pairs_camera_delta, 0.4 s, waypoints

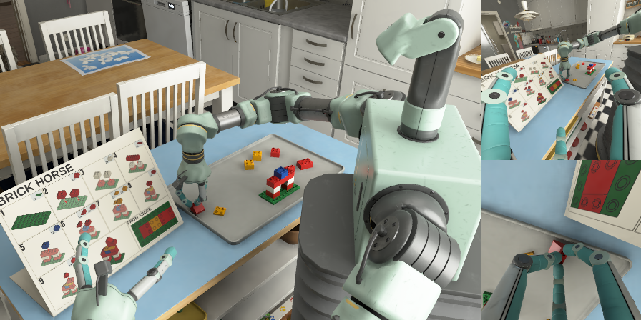R -131 121 1324, -1 84 54, -57 -45 69, 15, tips 0 -7 142, 18 2 146, -20 6 147. L -192 180 756, 7 -41 91, 93 -31 -21, 142, tips 0 82 147, 71 -41 147, -71 -41 147. Base. Camera 1676, 1 -84 -54

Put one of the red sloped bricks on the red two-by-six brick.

R: position x=+80 y=-52 z=-4 rotation rx=-0.4 ry=+25.4 rz=+16.1 grip=-14 thumb thumb_x=+0 thumb_y=+0 thumb_z=+0 index index_x=-17 index_y=-1 index_z=-7 middle middle_x=+17 middle_y=-4 middle_z=-7 | L: position x=+0 y=+0 z=+0 rotation rx=+0.0 ry=-0.1 rz=+0.1 | base forward=+0 left=+0 turn_left=+0.0
